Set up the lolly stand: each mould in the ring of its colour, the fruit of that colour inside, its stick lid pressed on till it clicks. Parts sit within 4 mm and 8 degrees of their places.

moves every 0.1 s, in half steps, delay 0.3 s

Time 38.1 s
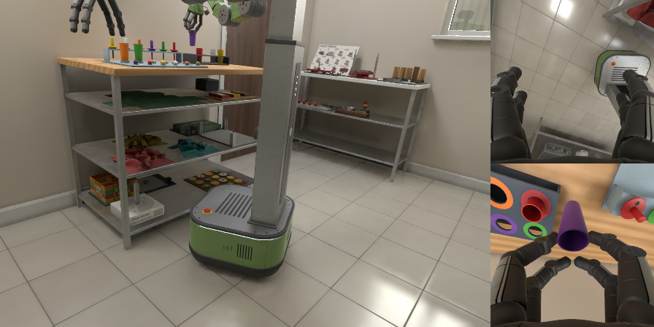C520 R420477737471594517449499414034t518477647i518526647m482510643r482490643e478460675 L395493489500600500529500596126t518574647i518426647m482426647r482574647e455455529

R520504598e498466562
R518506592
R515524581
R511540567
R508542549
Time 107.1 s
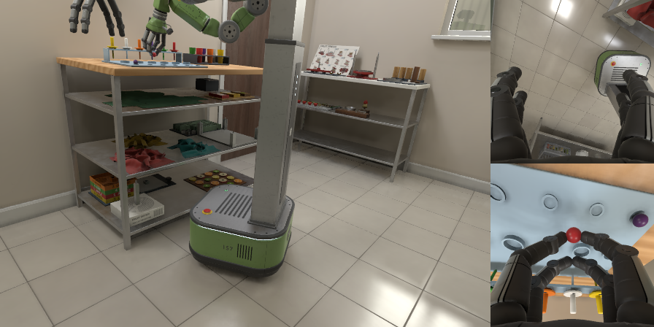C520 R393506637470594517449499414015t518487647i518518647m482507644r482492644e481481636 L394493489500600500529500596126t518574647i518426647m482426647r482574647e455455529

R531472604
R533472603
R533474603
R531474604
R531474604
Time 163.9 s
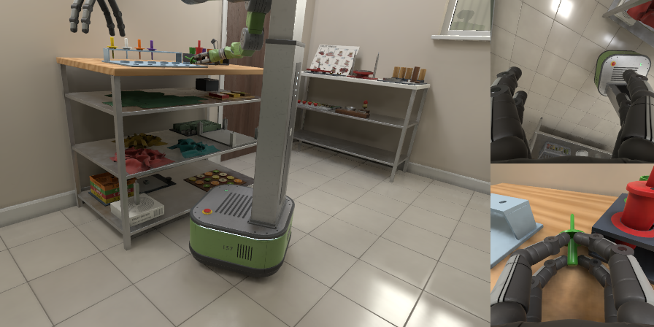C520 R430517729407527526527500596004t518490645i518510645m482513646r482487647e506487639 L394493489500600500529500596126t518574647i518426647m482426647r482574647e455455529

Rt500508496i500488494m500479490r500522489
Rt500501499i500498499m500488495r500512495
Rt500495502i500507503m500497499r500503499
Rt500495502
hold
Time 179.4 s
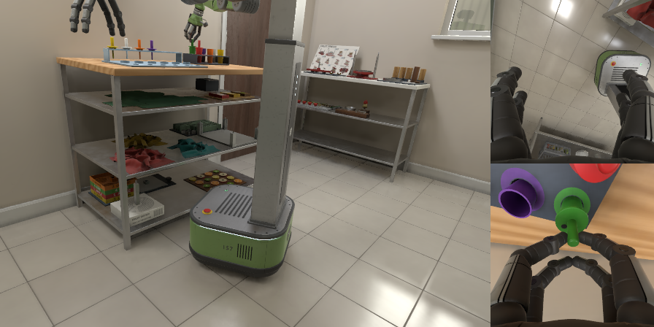C520 R413489768468593520449501414010t519489646i518514647m482506644r482494644e474441690 L395493489500600500529500596126t518574647i518426647m482426647r482574647e455455529

Rt500502499i500497499m500499499r500501499
R501500497t500499500i500501500m500501500r500499500
Rt500499500m500501500r500499500
R502500499t500498500i500502500m500502500r500498500
R502502499t500498500i500502500m500503500r500497500
R504506498497500499500t500495500i500505500m500506501r500494501
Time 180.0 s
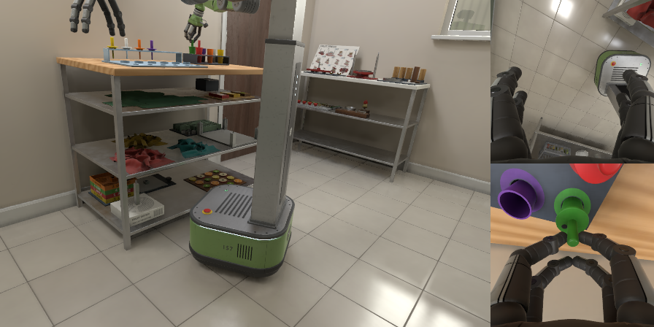C520 R413490768468592520449501414012t519487646i518515647m482507644r482493644e474442690 L395493489500600500529500596126t518574647i518426647m482426647r482574647e455455529

R504512498497500497500i500503500m500508502r500492502
R502514499496500495500m500508502r500492502
R501516497t500498500m500506502r500494502
R502510499499500498500m500504501r500496501
R504506498
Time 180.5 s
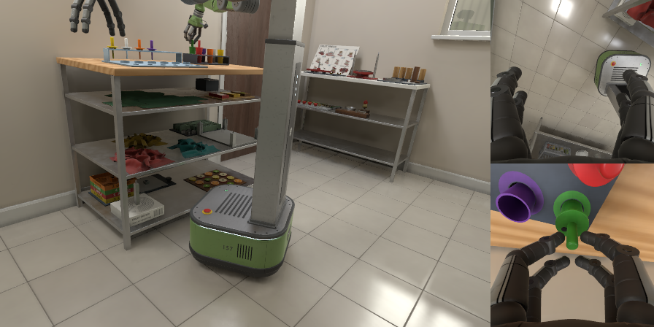C520 R413491768469593519449501414021t519483646i518519647m482512644r482488644e474441691 L395493489500600500529500596126t518574647i518426647m482426647r482574647e455455529

hold
hold
hold
R501502497t500502500i500497500m500498500r500502500
R499504498t500505500i500495500m500496500r500504500
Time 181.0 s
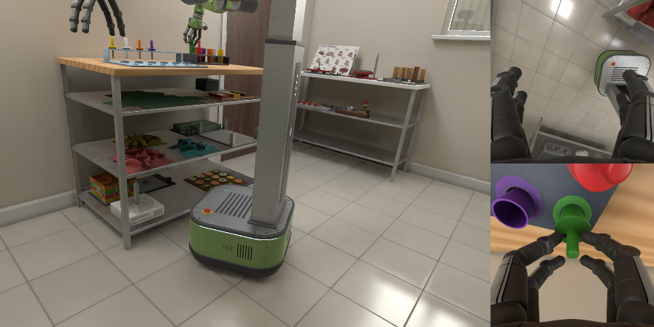C520 R413494768471594518449500414023t519481646i518519647m482519646r482481646e473441691 L395493489500600500529500596126t518574647i518426647m482426647r482574647e455455529

R501504497i500495500
Rt500505500i500495500m500496500r500504500
Rt500499500i500495500m500496500r500504500
Rt500499500i500494500m500496501r500504501
R502510499i500494500m500496501r500504501
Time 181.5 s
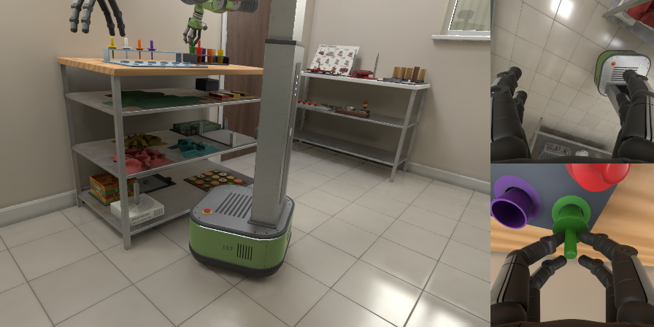C520 R413494767471594518449500414016t519484647i518517647m482515646r482484646e473442691 L395493489500600500529500596126t518574647i518426647m482426647r482574647e455455529

R502516499t500505498i500495498m500496498r500504498
R503524501t500512495i500486493m500487493r500513493
R503530501t500519492i500477488m500480488r500520488
R502536499t500518492i500477488m500481489r500519489
R502540499m500483491r500517491
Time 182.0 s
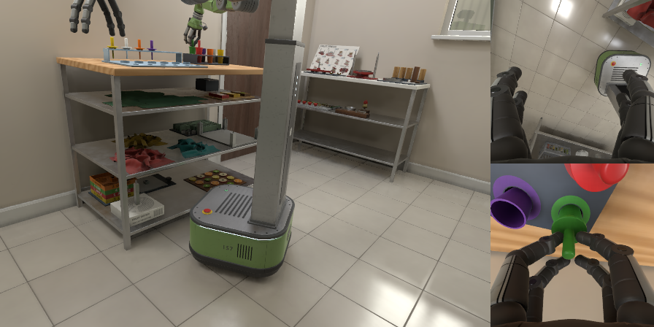C520 R413495767471594518449501414012t518484646i518512646m482510646r482490646e473442691 L395493488500600500529500596126t518574647i518426647m482426647r482574647e455455529

R502540499i500478490
hold
hold
hold
R502528499t500509497i500488496m500492496r500508496
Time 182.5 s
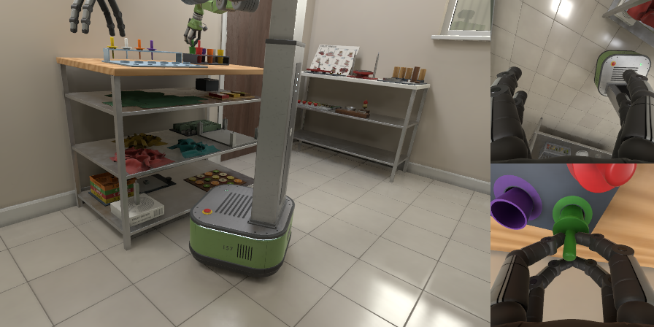C520 R413495768471594520449502414008t518486645i518510644m482505643r482495643e472442692 L395493488500600500529500596126t518574647i518426647m482426647r482574647e455455529

R504518498t500499500i500499500m500499500r500501500
R502508499496500502500i500501500m500501500r500499500
R502498499t500498500i500502500m500501500r500499500
R504494498t500498500i500502500m500502499r500498499
R504488498i500502500m500502500r500498500
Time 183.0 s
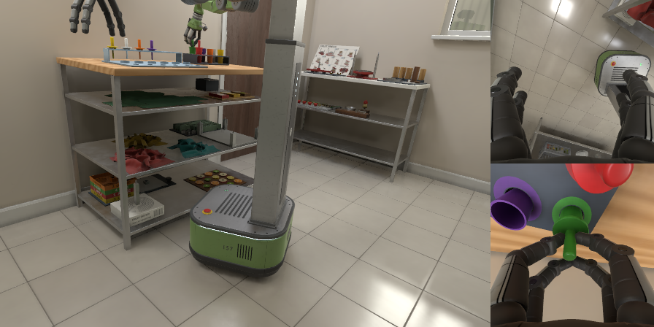C520 R413495768471594518449501414009t518485645i518511644m482506643r482494643e472442692 L395493489500600500529500596126t518574647i518426647m482426647r482574647e455455529

R504470498t500498500
R504452498t500499500m500501500r500499500
R500440496t500500501i500502500m500506501r500494501
R495436489i500504501m500508502r500492502
R485448465t501499501i500505502m500508503r500492503e491498484
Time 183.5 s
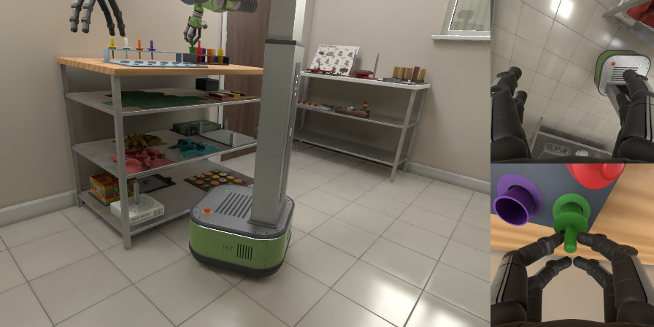C520 R413490768471594518449500414016t518482645i518514644m482509643r482491643e473440692 L395493489500600500529500596126t518574647i518426647m482426647r482574647e455455529

R473466437m500506502r500494502
R464488415
R456498403m500503501r500498501
R456508397
R456510397i500501500
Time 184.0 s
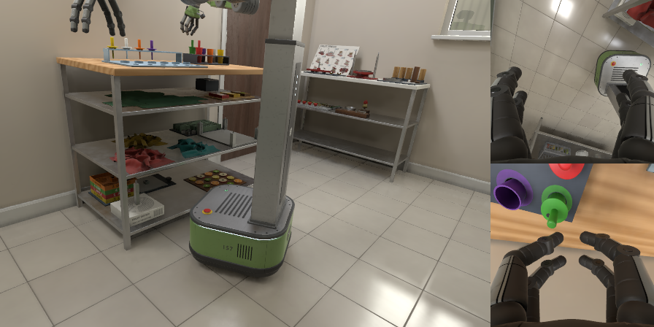C520 R409479759471594518449500414021t519481646i518518646m482517646r482483646e471439688 L395492489500600500529500596126t518574647i518426647m482426647r482574647e455455529

R456510402r500499500
R456508402
R456510402
R457510399e489512455
R457510399e488508457
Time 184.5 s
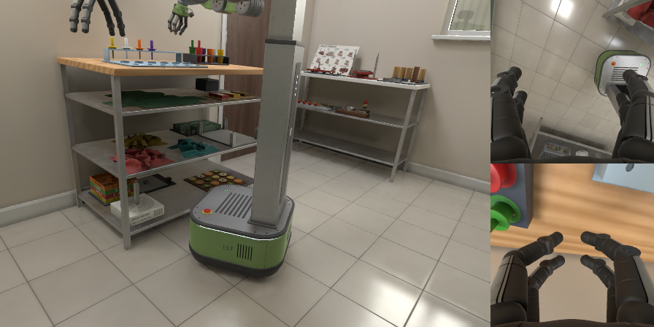C520 R395481729471594518449501414022t519481646i518519646m482519647r482481647e469448670 L395493489500600500529500596126t518574647i518426647m482426647r482574647e455455529

R457508401e487508460
R456508402e485506461
R456508402e484504463
R459512404
R463514414
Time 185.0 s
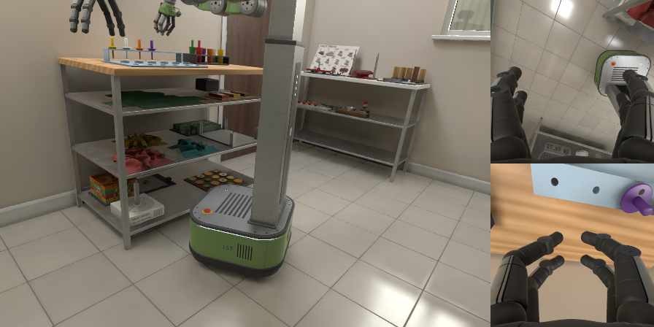C520 R384484704471594518449501414022t519481646i518519646m482519647r482480647e467450660 L394493489500600500529500596126t518574647i518426647m482426647r482574647e455455529

R473520437
R484526463
R494516485
R501504497
hold
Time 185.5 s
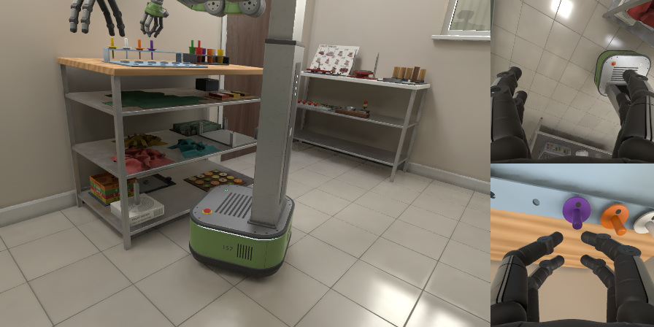C520 R375488683471594518449501414022t519481646i518519646m482519647r482480647e464452651 L394493489500600500529500596126t518574647i518426647m482426647r482574647e455455529

hold
hold
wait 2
R503500503
hold
hold
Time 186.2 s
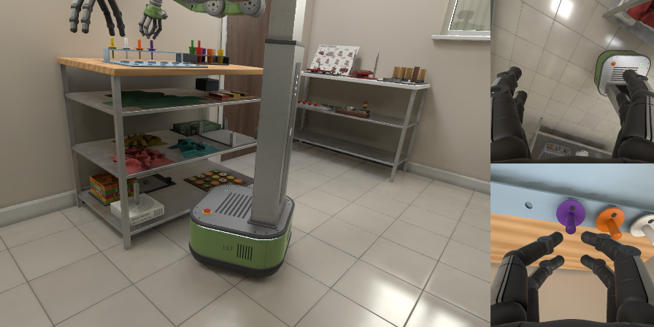C520 R374490681471594518449500414022t519481646i518519646m482519647r482480647e463453650 L394493489500600500529500596126t518574647i518426647m482426647r482574647e455455529

R503498501
hold
R503510501t500504500i500496500m500495500r500505500
R503534501
R503548501i500496500m500495500r500505500
R503548501t500504500i500496500m500495500r500505500
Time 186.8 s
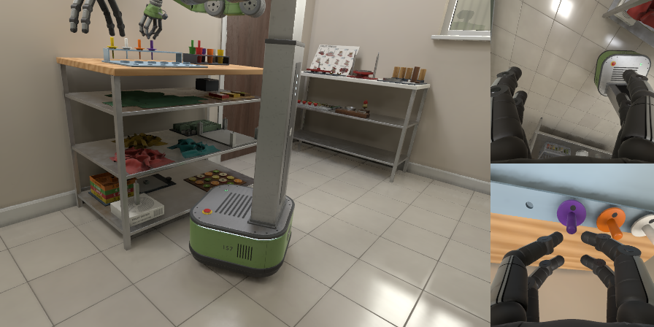C520 R374490682471594518449500414022t519481646i518519646m482519647r482480647e463453650 L394493489500600500529500596126t518574647i518426647m482426647r482574647e455455529

R503536501t500504500i500496500m500495500r500505500
R503516501i500496500m500495500r500505500
Rt500501500i500498499m500498499r500502499
Rt500504498i500493497m500494497r500506497
Rt500507497i500488495m500490495r500510495
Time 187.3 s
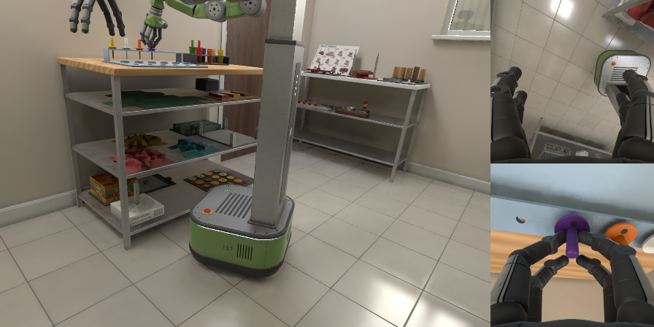C520 R374500682471594518449500414012t519487646i518514646m482512647r482488647e465458650 L394493489500600500529500596126t518574647i518426647m482426647r482574647e455455529

Rt500505498i500491497m500494497r500506497
Rt500502499i500496499m500499500r500499500
Rt500503499i500495498r500499500
Ri500496498
R503488501t500503499
R503470501i500496499
R501450502
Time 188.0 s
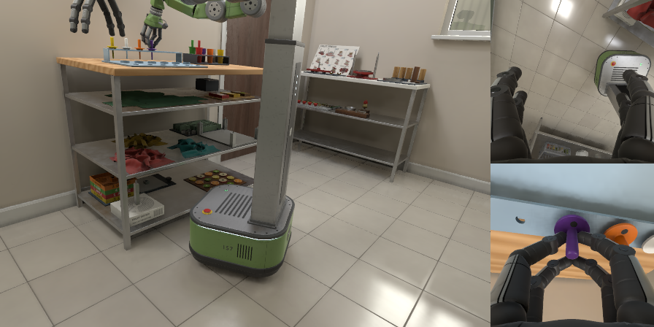C520 R374500682471594518449500414010t519487646i518513646m482507645r482492644e465458650 L394493489500600500529500596126t518574647i518426647m482426647r482574647e455455529

R503442501
R507442506t500504499i500494499r500502500
R513446514
R526456535e508474514 Le498502501
R546470561
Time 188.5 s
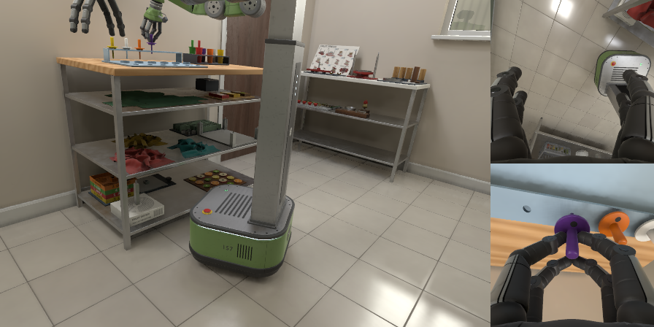C520 R374492682471594518449500414011t519487646i518514646m482507645r482492644e464455650 L394493489500600500529500596126t518574647i518426647m482426647r482574647e455455529

R559482581
R564488592
R564492594
R562494595
R560492594
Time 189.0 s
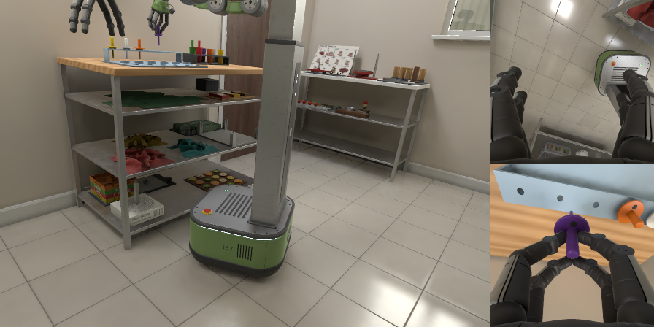C520 R383482694471594518449500414011t519487647i518514647m482507645r482493645e467450655 L394493489500600500529500596126t518574647i518426647m482426647r482574647e455455529

R560490594
R559492597
R557492597
R555492598
R555490598
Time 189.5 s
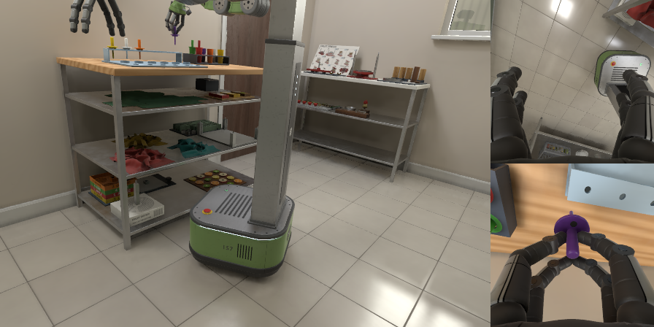C520 R399480720470594517449500414011t519487647i518514647m482507645r482493645e473449664 L394493489500600500529500596126t518574647i518426647m482426647r482574647e455455529

R553490599
R551490600
R551492600t500505498i500493497m500497499r500503499
R550490601t500506497i500491496m500496498r500504498
R546494598i500490496m500495498r500505498
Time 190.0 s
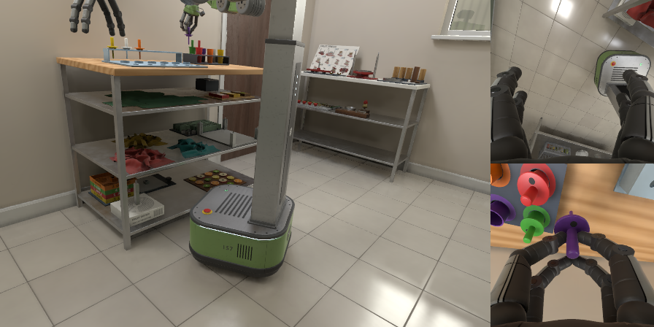C520 R413478746471594517449500414011t519487647i518514647m482507645r482493645e475445678 L395493489500600500529500596126t518574647i518426647m482426647r482574647e455455529

R543498595t500508497i500489495m500493497r500506497
R536508578i500488495m500492497r500507497
R523520553t500509497i500487495r500508497
R511522526i500488495m500492496
R503510507
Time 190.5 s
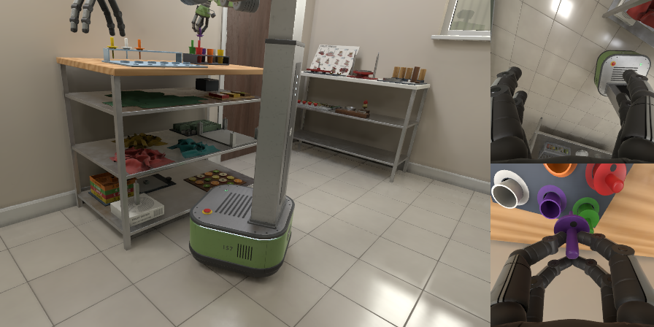C520 R425477774471594517449499414010t519487646i518513646m482506645r482493644e477436696 L395493489500600500529500596126t518574647i518426647m482426647r482574647e455455529

Rt500507497i500490496m500495497r500506497
Rt500504498i500494498m500499499r500502499
Ri500495499m500499500r500501500
Rm500499500
R501498497i500495498r500501500
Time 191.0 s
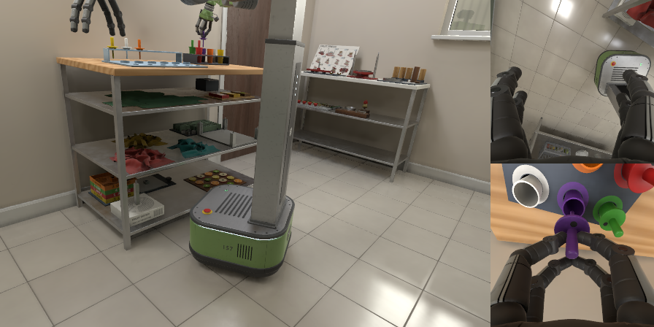C520 R428480782471594517449500414009t519487646i518513646m482506644r482494645e478435701 L395493489500600500529500596126t518574647i518426647m482426647r482574647e455455529

R500498496t500503499i500494497
hold
hold
hold
R502522495t500507497i500490496m500494497r500506497
